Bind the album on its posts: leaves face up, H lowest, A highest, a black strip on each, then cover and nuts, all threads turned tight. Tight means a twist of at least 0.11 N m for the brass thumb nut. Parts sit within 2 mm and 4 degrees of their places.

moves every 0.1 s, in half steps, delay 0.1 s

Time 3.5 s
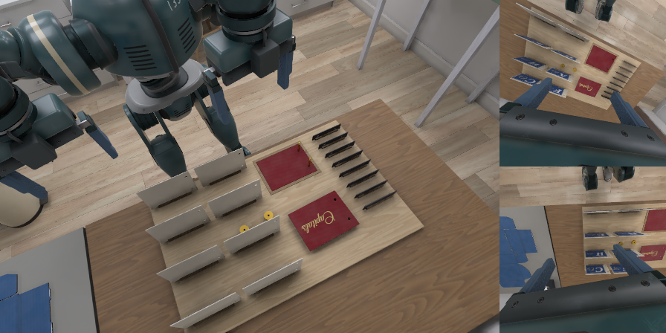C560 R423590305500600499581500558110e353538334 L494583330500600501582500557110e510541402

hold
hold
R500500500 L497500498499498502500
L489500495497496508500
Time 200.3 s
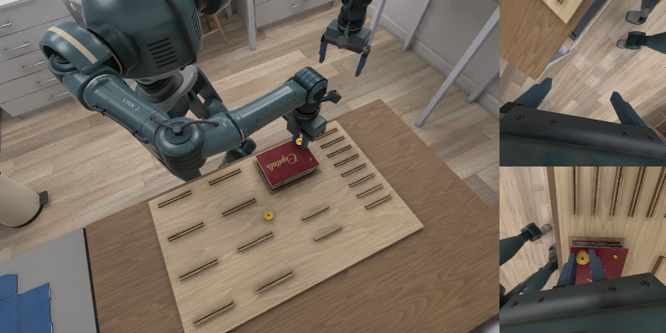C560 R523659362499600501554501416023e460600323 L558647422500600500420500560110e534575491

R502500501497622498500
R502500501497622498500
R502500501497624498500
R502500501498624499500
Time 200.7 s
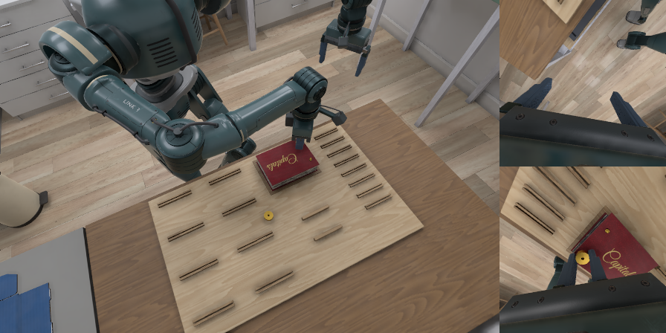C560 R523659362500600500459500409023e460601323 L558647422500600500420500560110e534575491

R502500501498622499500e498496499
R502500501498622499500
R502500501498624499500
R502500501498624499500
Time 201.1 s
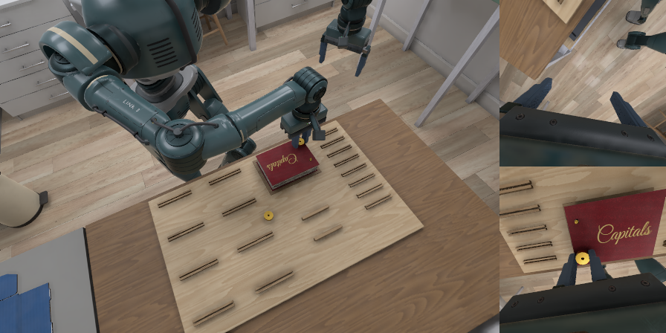C560 R523659362500600500407500463023e460601323 L558647422500600500420500560110e534575491

R500500500498620499500
R500500500498600499500
R500500500498576499500
R500500500498544499500
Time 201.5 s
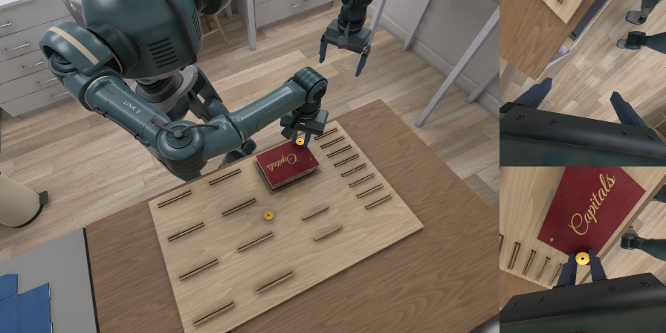C560 R523659362500600500410500543023e460602323 L558647422500600500420500560110e534575492

hold
hold
hold
R500500500500474500510
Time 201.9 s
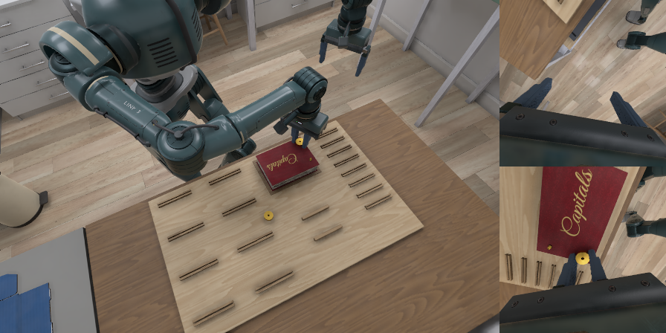C560 R524660362500600500420500560023e460603323 L558647422500600500420500560110e534575491

R500500500500446500508
R500500500500416500500
R500500500500396500500
R500500500502386501500
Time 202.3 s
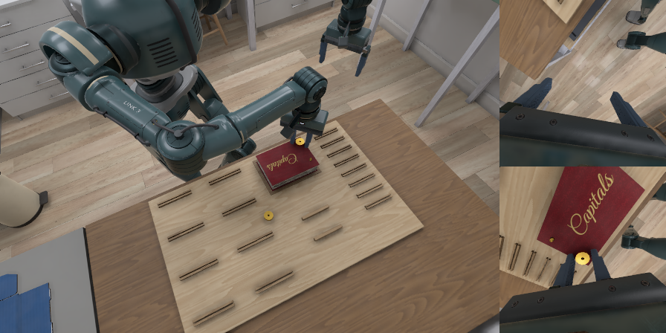C560 R523660362500600500402500520031e460602323 L558647422500600500420500560110e534575491

R501500498502384501500
R501500498502384501500
R500500500500384500500
R500500500500386500500
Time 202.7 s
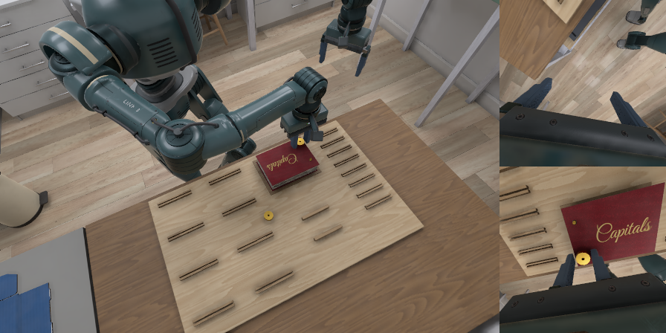C560 R524660362500600500414500450031e460601323 L558647422500600500420500560110e534575491

R500500500502384501500
R500500500502384501500
R500500500502384501500
R500500500500384500500
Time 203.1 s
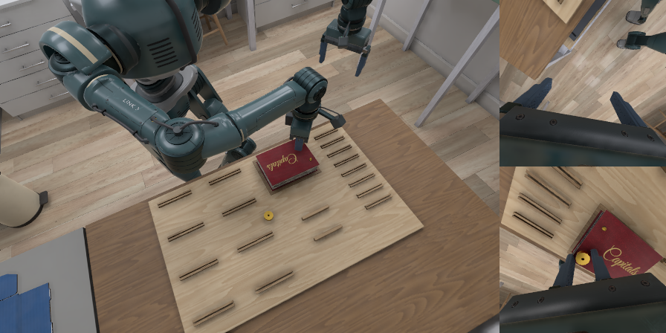C560 R524660362500600500479500402031e460600323 L558647422500600500420500560110e534575491

R500500500500384500500
R500500500502384501500
R500500500501384503500
R500500500502384501500
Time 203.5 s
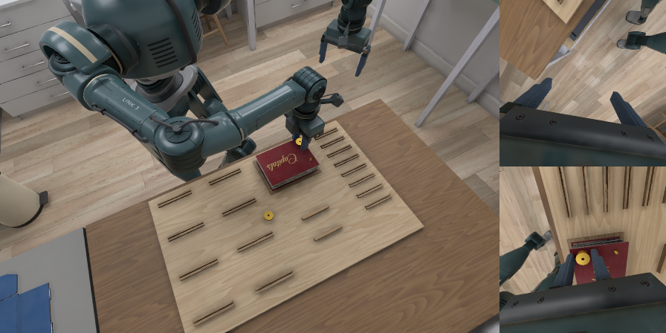C560 R524660362500600500558500418031e460599323 L558647422500600500420500560110e534575491

R500500500502384501500
R500500500502384501500
R500500500500388500500
R500500500500406500500
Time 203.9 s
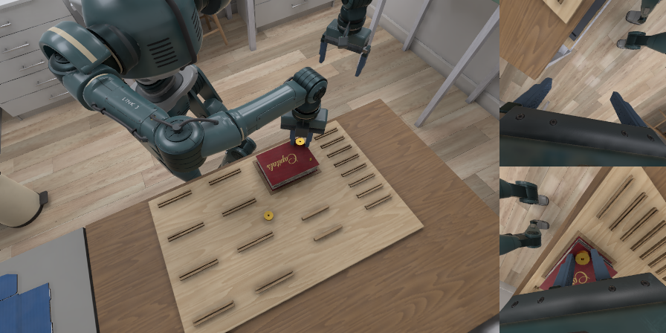C560 R524660362500600500599500487031e460599323 L558647422500600500420500560110e534575491

R501500498500432500485
R500500500500486500500
R500500500500538500500
R502500501500582500500
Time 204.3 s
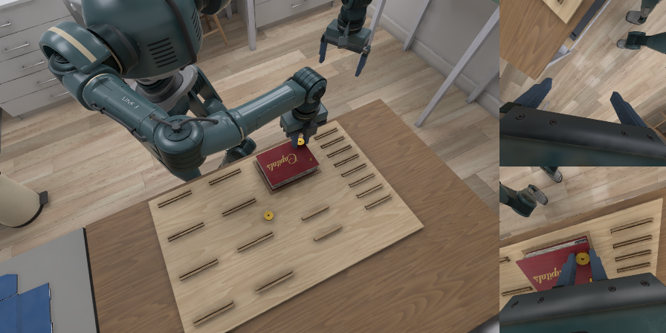C560 R523660362500600500595500533024e460598323 L558647422500600500420500560110e534575491

R502500501500608500500
R502500501498618499490
R502500501498620499500
R502500501498620499500
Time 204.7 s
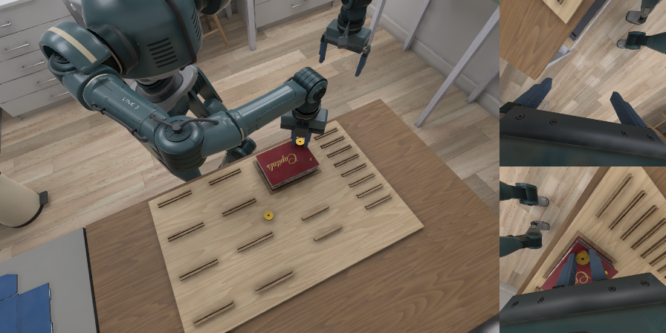C560 R523660362500600500594500465024e460599323 L558647422500600500420500560110e534575491

R502500501499620497500
R502500501498620496500
R502500501497620498500
R502500501498620499500
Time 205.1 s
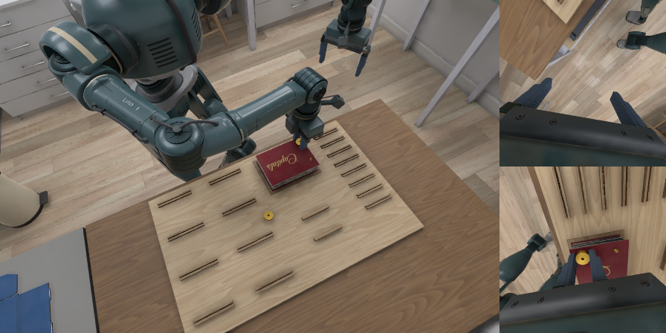C560 R523660362500600500524500403024e460600323 L558647422500600500420500560110e534575491

R502500501498620499500
R502500501498620499500
R502500501497618498500
R502500501498600499500
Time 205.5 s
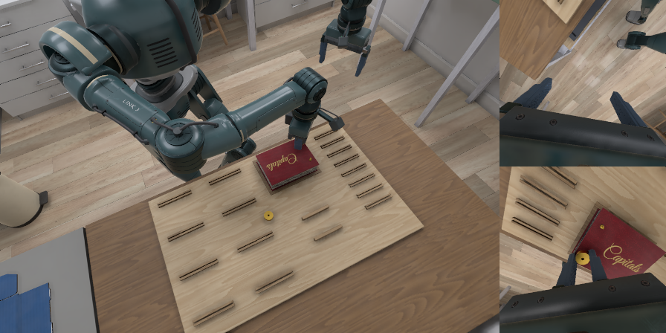C560 R523660362500600501452500412024e460601323 L558647422500600500420500560110e534575491

R500500500498576499500
R502500501500542500500
R502500501500518500500
hold
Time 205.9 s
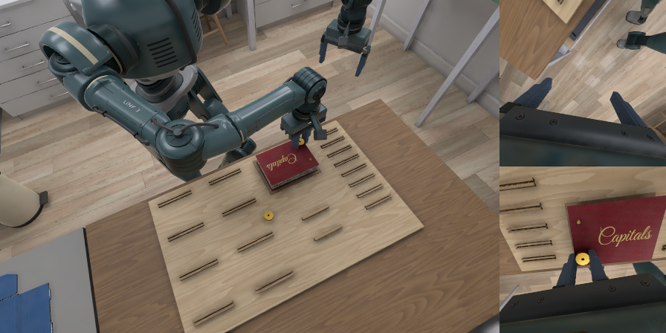C560 R523660362500600500413500450023e460601323 L558647422500600500420500560110e534575491

hold
R502500501500516500500
R502500501500530500500
R501500503500538500500
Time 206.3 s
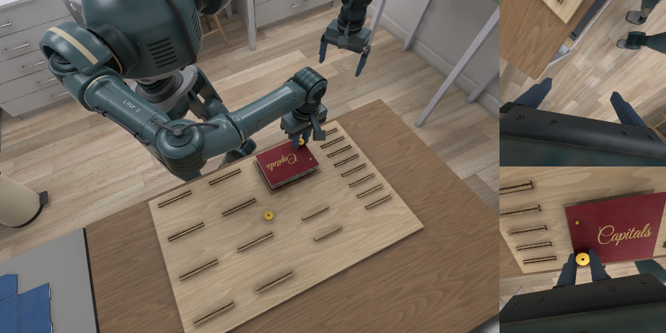C560 R523660362500600500411500454023e460601323 L558647422500600500420500560110e534575491

R501500503500536500500
R502500501500524500500
hold
hold
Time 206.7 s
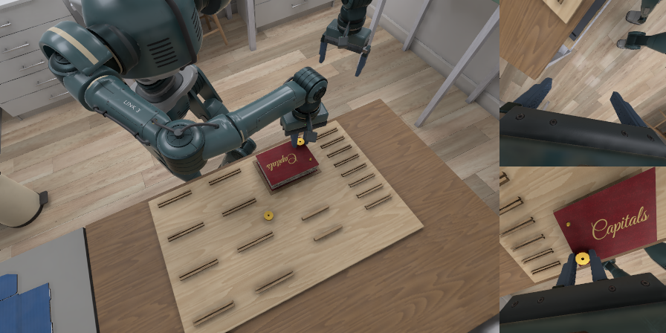C560 R523660362499600500403499475024e460602323 L558647422500600500420500560110e534575491

R502494501501500498518
R502488501
R500474500
R498464496499492502500
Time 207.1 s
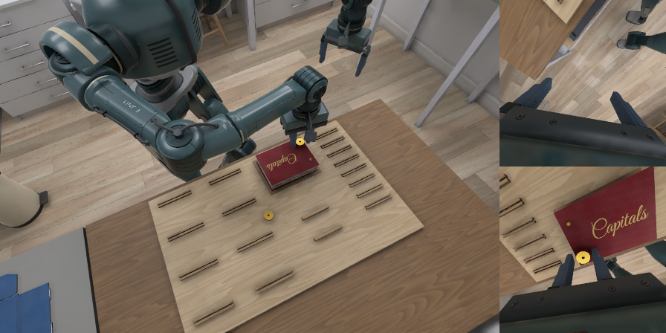C560 R524659362500600501403500476038e460601323 L558647422500600500420500560110e534575492

R492470483500464500500
R482486466500432500500
R474496446502406501500
R467500431501390503500
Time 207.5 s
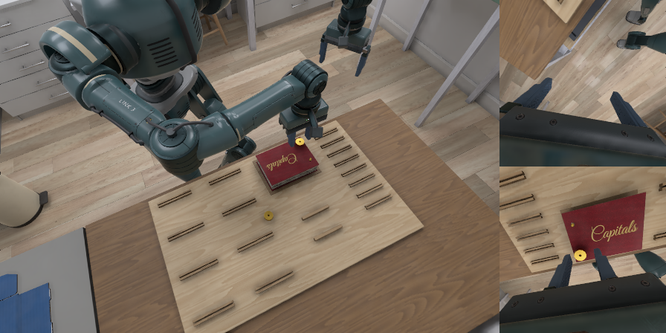C560 R521653358500600500416500446042e456598318 L558647422500600500420500560110e534575491

R464500422502382501500
R463500424502380501500
R463500424502380501500
R463500424502380501500
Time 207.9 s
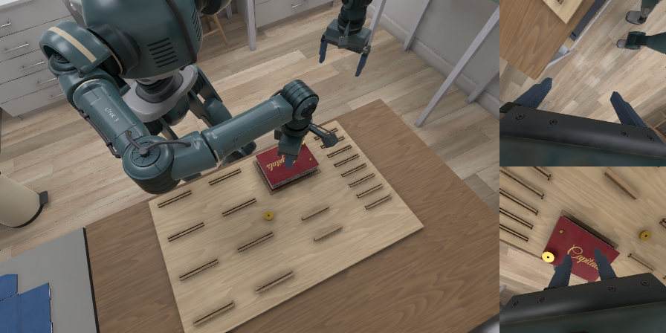C560 R515653344500600500473500404042e448597310 L558647422500600500420500560110e534575491

R462500421502382501500
R462500421502382501500
R463500424502380501500
R464502425500380500500
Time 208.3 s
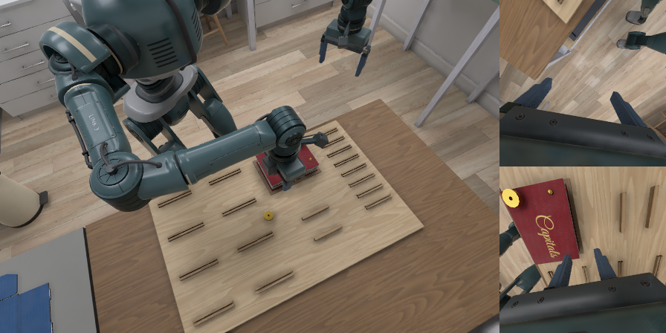C560 R507653327500600500555500416042e436597302 L558647422500600500420500560110e534575492

R467506431500380500500
R472512442502382501500
R483526464502386501500e477500491
R491540484500396500500
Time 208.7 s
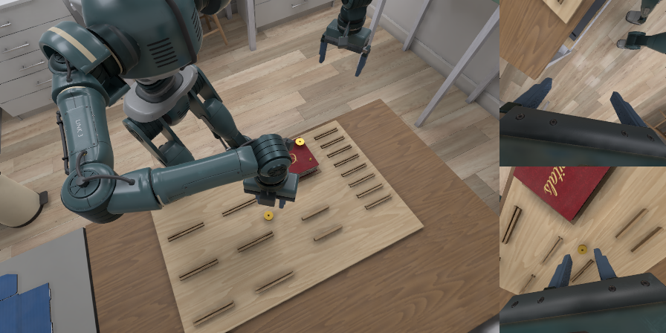C560 R500654313500600500599500486042e427597298 L558647422500600500420500560110e534575491

R496540495500426500500
R498534499499460502500
R503518499500484500500
hold
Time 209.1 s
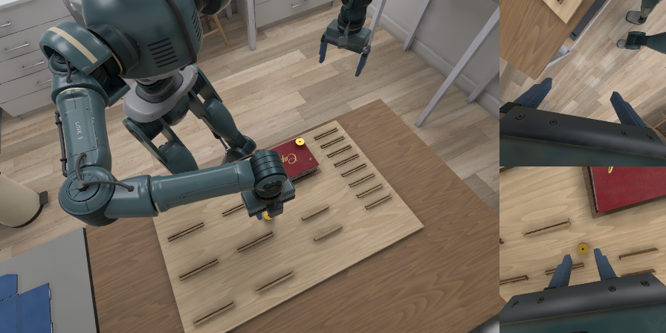C560 R499662311500600500592500539042e426599298 L558647422500600500420500560110e534575491

R500500500
hold
hold
hold
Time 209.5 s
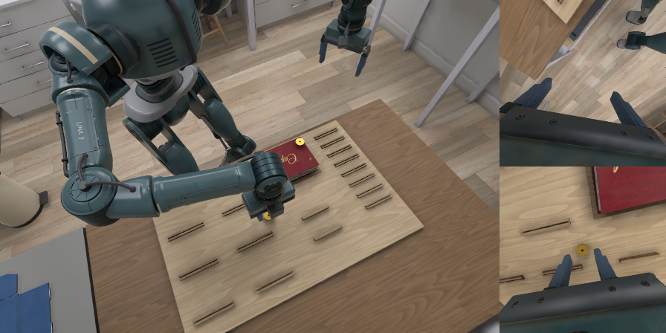C560 R499663311500600500591500541042e426599298 L558647422500600500420500560110e534575491

R500506500500498500500
R500512500500494500500
R499526502500488500500
R501534503500486500490
R500532500500488500500
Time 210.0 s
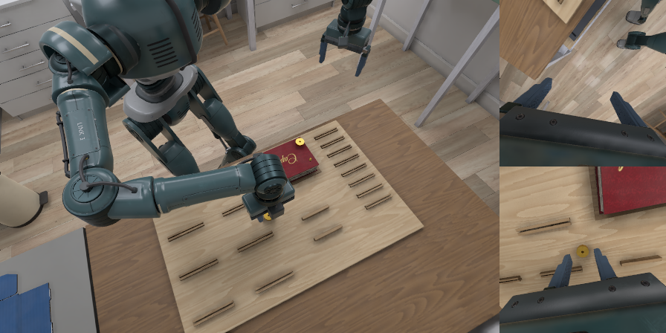C560 R499665311500600500589500545042e426600298 L558647422500600500420500560110e534575491

R500520500500492500500
R500508500500496500500
hold
hold
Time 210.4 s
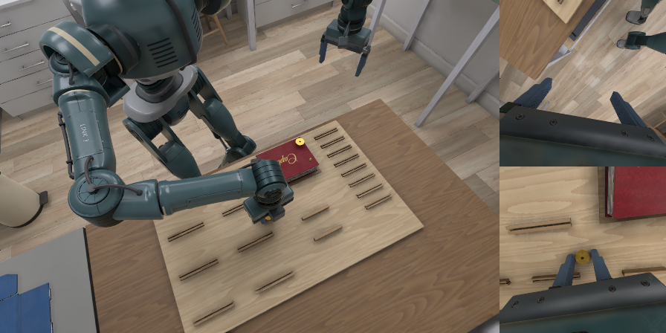C560 R499670311500600500586500551032e426602298 L558647422500600500420500560110e534575491

R500500500500500500486
hold
hold
hold
hold
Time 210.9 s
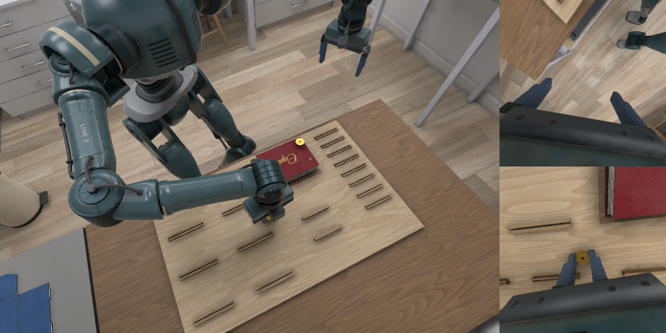C560 R499670311500600500586500551024e426602298 L558647422500600500420500560110e534575491

hold
R500488500
R500474500
R505446503500496500500
R513428513500490500500
R536434537500474500500
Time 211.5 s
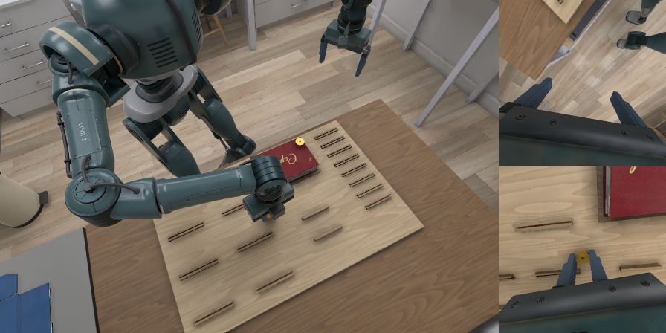C560 R499664311500600500586500552024e426600298 L558647422500600500420500560110e534575491

R556458560500456500500
R573480577499442502500
R582494585500436500500
R586500590500434500500
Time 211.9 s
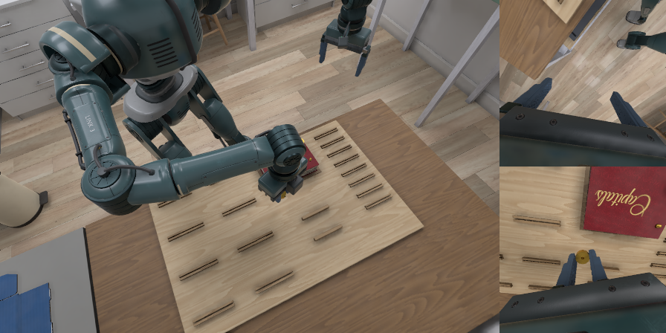C560 R510655322500600500568500574024e438596303 L558647422500600500420500560110e534575491

R584500589500434500500
R580504584500436500500
R570508575501444498500
R549510553501460498500
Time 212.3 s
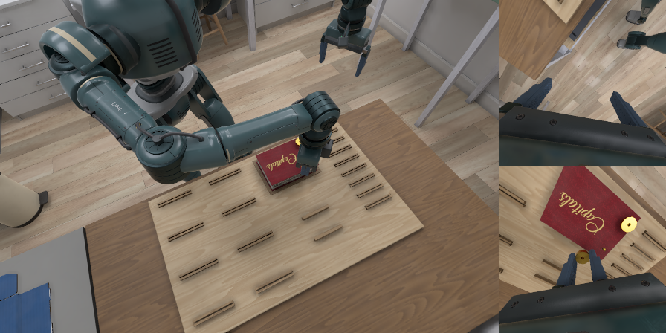C560 R527655341499600500527500596024e456597318 L558647422500600500420500560110e534575491

R527508528501478498500
hold
R502502501500498500500
hold
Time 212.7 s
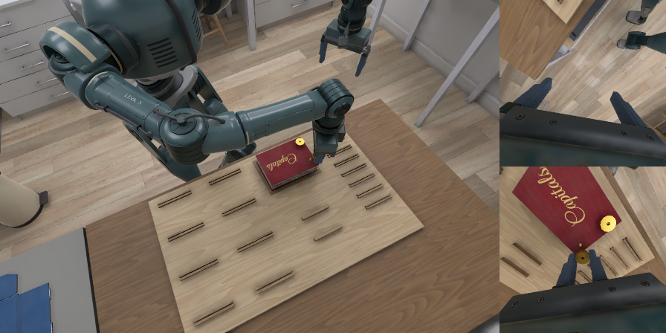C560 R534656348500600500508500600024e463598326 L558647422500600500420500560110e534575491

R500500500
hold
R493502500
R486502500
R480504501
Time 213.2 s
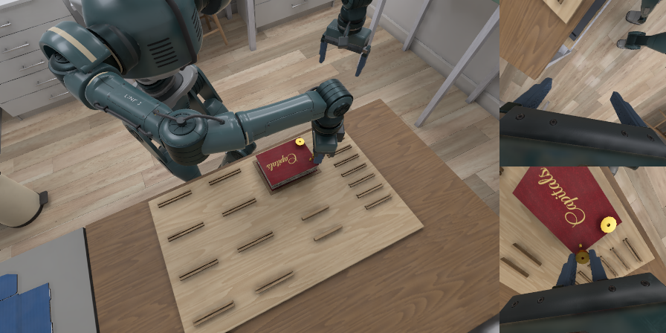C560 R533657348500600500507500600024e462598326 L558647422500600500420500560110e534575491

R480502501
R487504501
hold
R500508500
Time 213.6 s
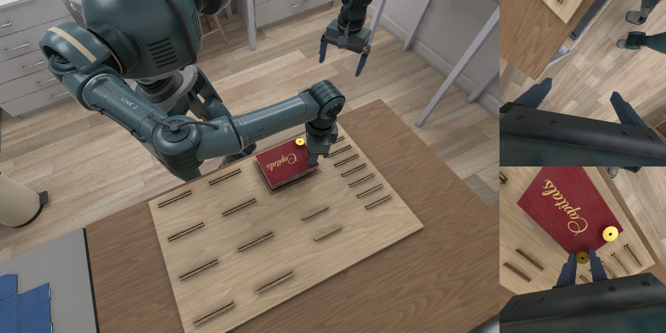C560 R530657348500600500507500600024e460598322 L558647422500600500420500560110e534575491

R500510500
R500510500
R500506500500504500490
R500506500500526500500
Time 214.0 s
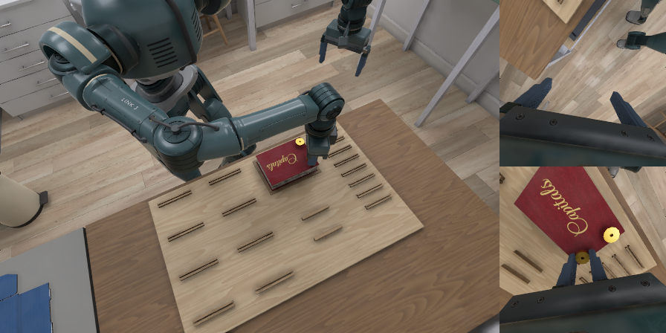C560 R530659348500600500508500600024e460599322 L558647422500600500420500560110e534575491

R500506500498552499500
R500506500498582499500
R500506500498604499500
R500506500500616500500
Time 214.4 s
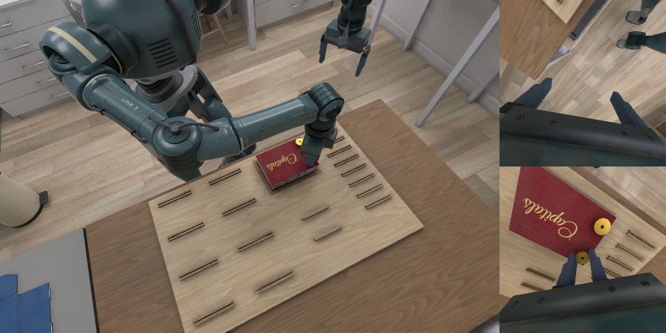C560 R530659348500600500549500587024e460599322 L558647422500600500420500560110e534575491

R502506501498618499500
R502506501498620499500
R502506501498620499500
R502506501498618499500
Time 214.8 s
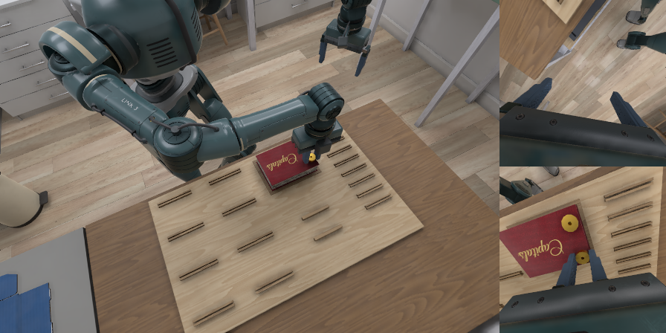C560 R530659348500600500599500512024e460600323 L558647422500600500420500560110e534575491

R502506501499618497500
R502506501499618497500
R503506502499618497500
R503506502498618499500
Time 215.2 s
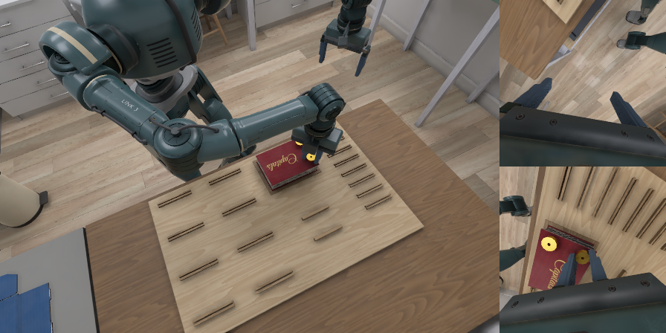C560 R529659348500600500582500443024e460600322 L558647422500600500420500560110e534575491

R503506502498618499500
R504506501498618499500
R504506501498620496500
R503506499497620498500
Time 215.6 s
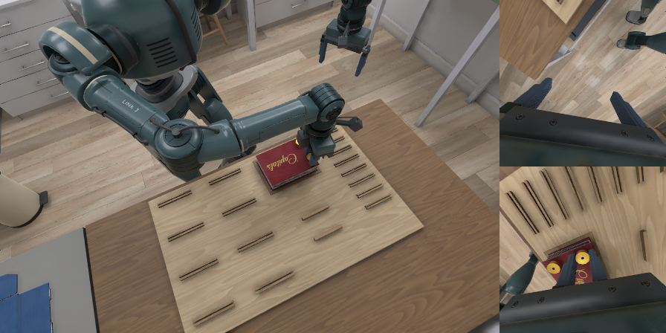C560 R529659348499600500502500400024e460601323 L558647422500600500420500560110e534575491

R503506499498618499500
R503506499498618499500
R503506499497618498500
R503506499497620498500
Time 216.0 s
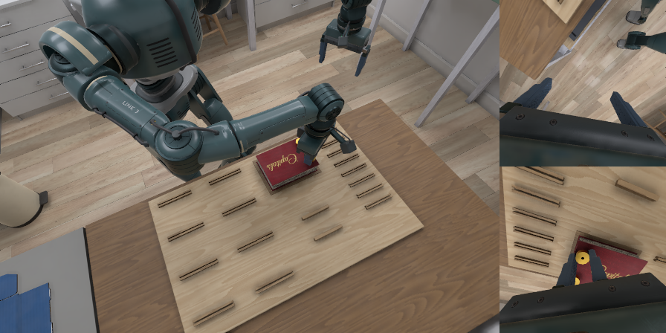C560 R530659349500600501434500424024e460602323 L558647422500600500420500560110e534575491

R503506499498620499500
R503506499498618499500
R503506499498618499500
R501506498498618499500
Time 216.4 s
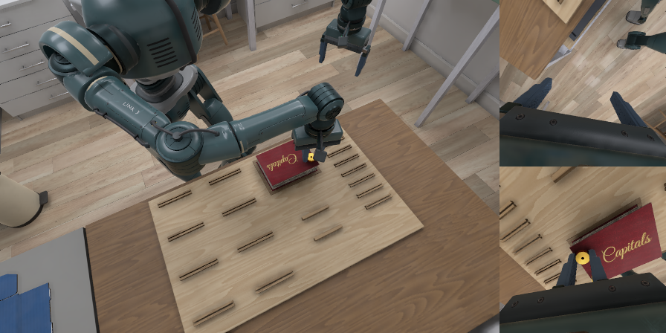C560 R530659349500600500400500509024e460603323 L558647422500600500420500560110e534575491

R501506498498616499500
R501506498498598499500
R501506498498574499500
R500506500500542500500
